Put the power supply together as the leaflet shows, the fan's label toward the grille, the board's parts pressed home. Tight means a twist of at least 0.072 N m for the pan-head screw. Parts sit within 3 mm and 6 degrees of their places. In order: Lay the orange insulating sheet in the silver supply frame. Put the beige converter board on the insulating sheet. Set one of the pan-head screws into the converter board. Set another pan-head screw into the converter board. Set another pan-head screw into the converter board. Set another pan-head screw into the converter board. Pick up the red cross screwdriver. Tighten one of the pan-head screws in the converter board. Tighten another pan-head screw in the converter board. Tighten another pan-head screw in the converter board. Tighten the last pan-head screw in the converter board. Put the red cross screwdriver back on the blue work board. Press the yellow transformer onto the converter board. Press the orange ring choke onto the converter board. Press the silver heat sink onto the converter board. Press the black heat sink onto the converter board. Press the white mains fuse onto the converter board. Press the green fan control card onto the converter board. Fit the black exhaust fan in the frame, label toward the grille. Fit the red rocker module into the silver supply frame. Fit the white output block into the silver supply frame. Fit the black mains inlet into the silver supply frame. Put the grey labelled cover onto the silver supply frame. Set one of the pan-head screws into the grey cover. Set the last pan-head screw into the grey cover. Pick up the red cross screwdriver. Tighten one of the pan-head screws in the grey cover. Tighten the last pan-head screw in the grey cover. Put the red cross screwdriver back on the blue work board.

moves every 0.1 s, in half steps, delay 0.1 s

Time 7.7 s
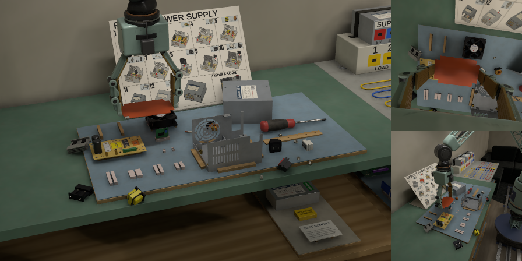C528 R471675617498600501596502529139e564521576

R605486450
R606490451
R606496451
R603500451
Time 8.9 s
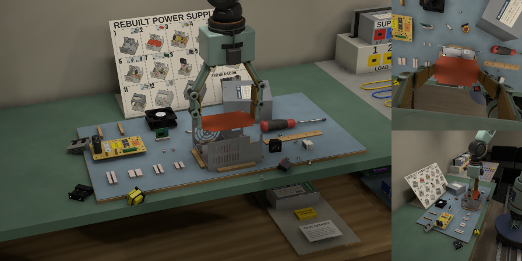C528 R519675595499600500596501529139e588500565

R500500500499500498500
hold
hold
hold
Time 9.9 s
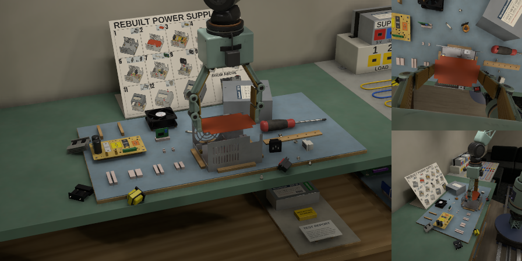C528 R519679595500600500596500529139e586502566

R500550500
R501550497
R502546496
R502542495
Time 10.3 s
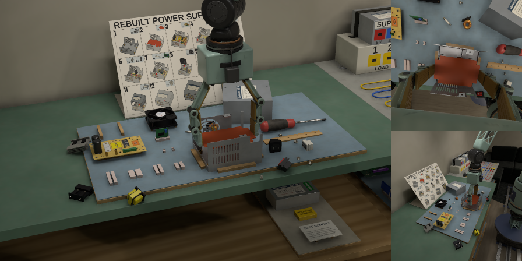C528 R519690595501600500596499529139e578507568

R502532495
R501524497
R502514499
R502508499
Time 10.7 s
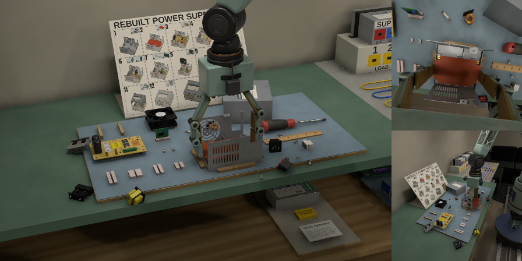C528 R519695594501600500596499529139e575510569

R500504500
hold
hold
R500500500
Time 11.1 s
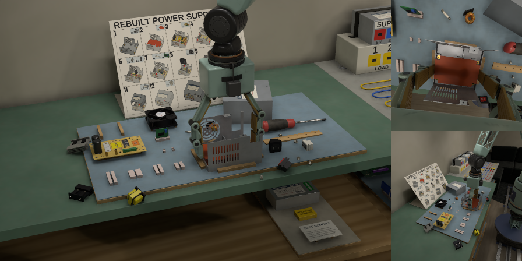C528 R519696594500600500596499529139e575510570

hold
hold
hold
R500500500500500500509
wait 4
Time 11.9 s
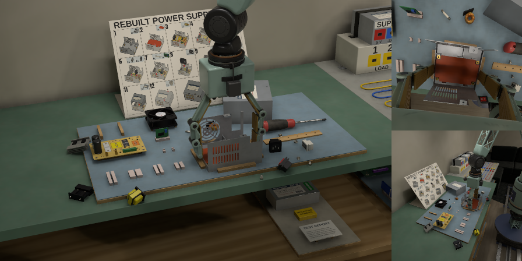C528 R519696594500600500596500529148e575510570

hold
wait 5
R502502499
hold
R500500500
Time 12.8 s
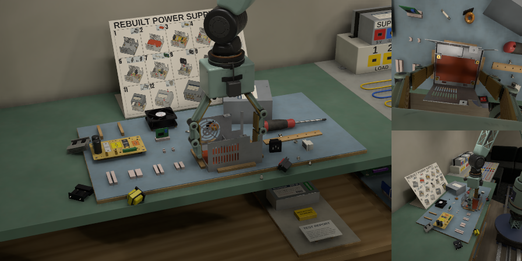C528 R519696594500600500596499529148e575510570

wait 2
R500496500
R498488501
R498474501
R497462499
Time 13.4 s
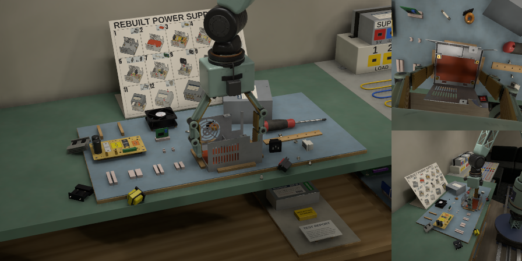C528 R519694594500600500596500529148e577509569

R470450501
R434444505500500500478
R406448509
R393456510499500498460
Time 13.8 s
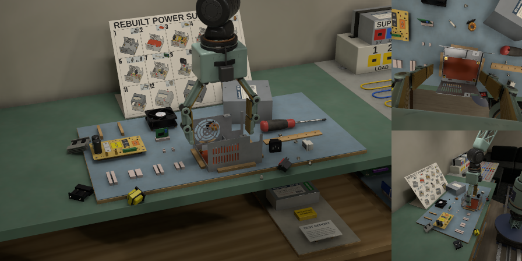C528 R510683595500600501596500529144e578507566

R383468509500500500462
R381474510499500503460
R381478510499500503462
R380482511500500504462
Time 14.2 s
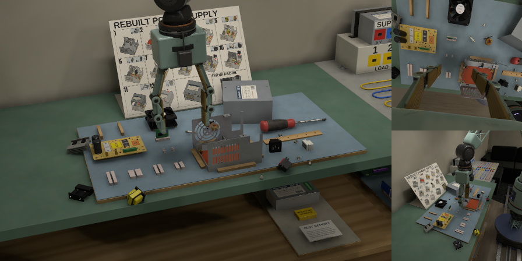C528 R485675597502600500596498529088e566516566

R379488509
R378492512500500504467
R377502510
R379510509501500506500
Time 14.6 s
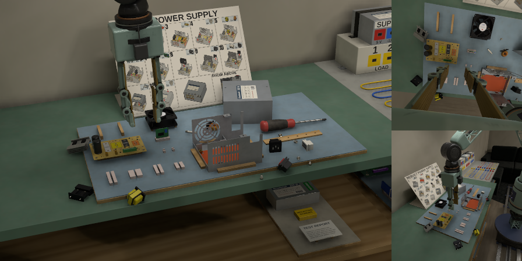C528 R459672599503600499596498529041e552530568

R386524510
R398540510
R426544508
R458538503
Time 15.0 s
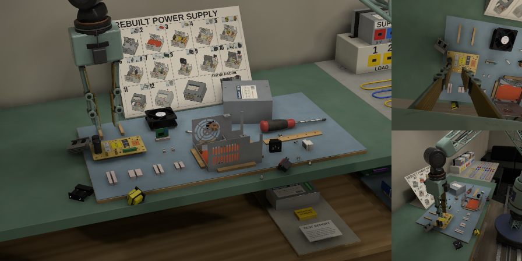C528 R436677601502600500596498529033e537549569

R482520501
hold
hold
hold
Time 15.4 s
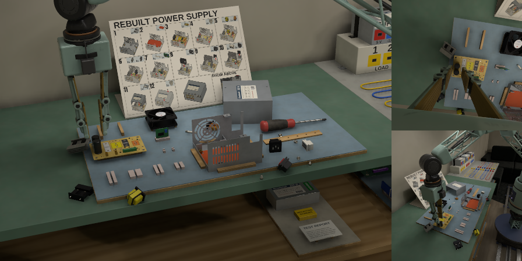C528 R433681601501600500596500529033e536551569

hold
hold
hold
R500508500
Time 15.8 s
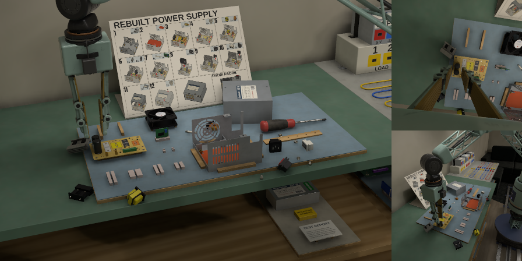C528 R432681601500600500596500529033e537550569

R498514501
R498524501
R500530500
R500534500
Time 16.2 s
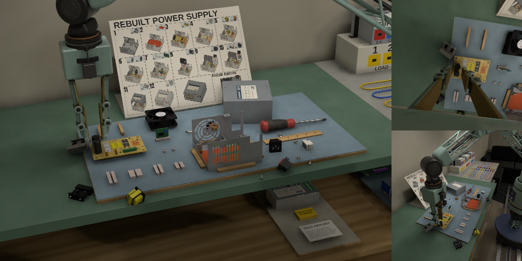C528 R432686601500600500596500529033e535552570

R500532500
R500524500
R500514500
R500506500
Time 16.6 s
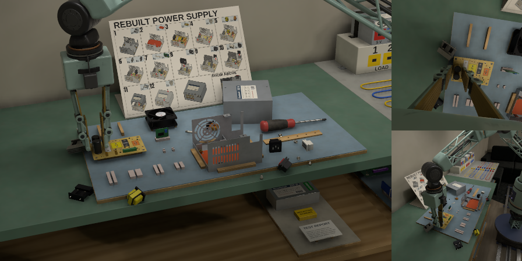C528 R432691601500600500596500529033e534555570

hold
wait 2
R500500500500500500481
hold
hold
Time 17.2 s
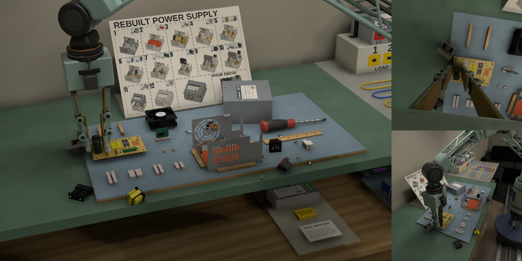C528 R432691601500600500596500529033e534555570

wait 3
R500498500500500500493
R500498500500500500504
hold
hold
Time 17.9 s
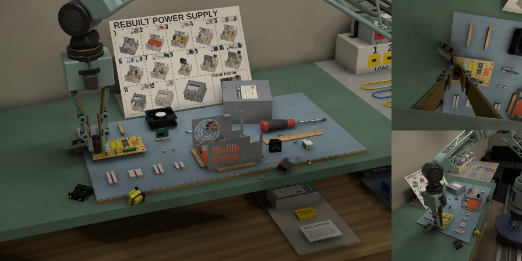C528 R432691601500600500596500529020e534555570

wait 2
R500494500
R500486500
R504468500
R517452497
R551438492
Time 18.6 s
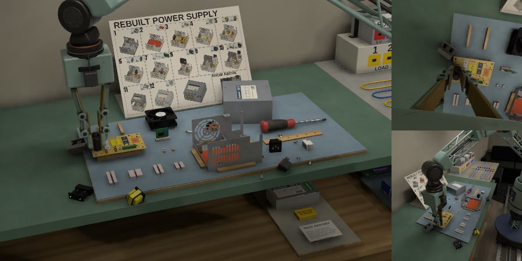C528 R433687601499600500596501529020e537550569

R583434488
R600438487
R606448488
R610458488
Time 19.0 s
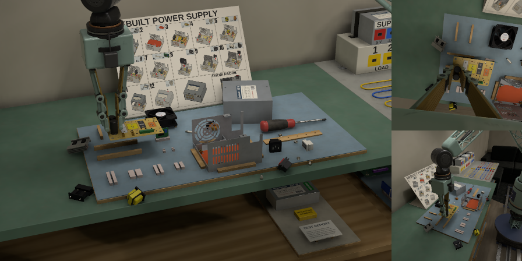C528 R451674599497600501596503529020e553528566

R611462485
R613468484
R615474483
R616482485
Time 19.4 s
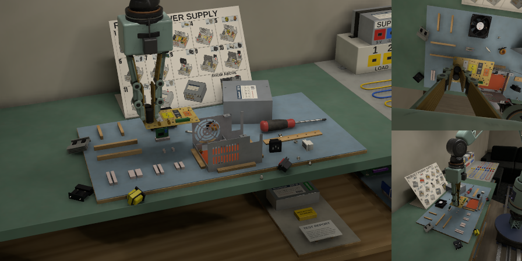C528 R475666596497600501596503529020e571511563

R614494486
R608512487
R593528489
R562534492
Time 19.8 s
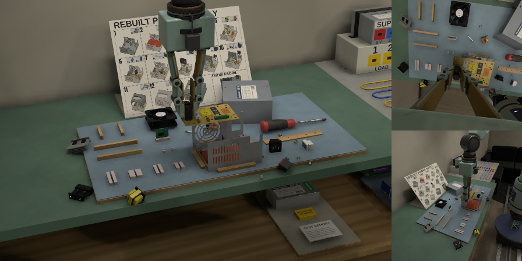C528 R499666593497600500596503529020e584502561

R532528496
R511518499
hold
R500500500
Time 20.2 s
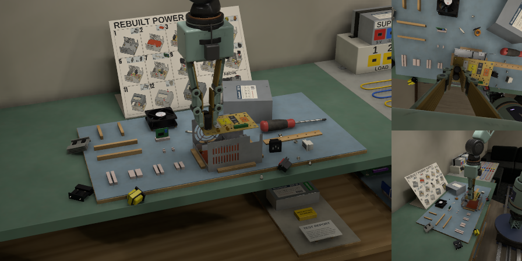C528 R506672592500600500596500529020e583502562

hold
hold
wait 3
R500506500
R500512500
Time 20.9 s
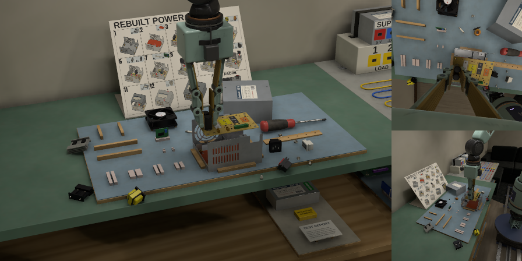C528 R506672592500600500596500529020e583503562

R498524501
R500532500
R502542496
R504544491
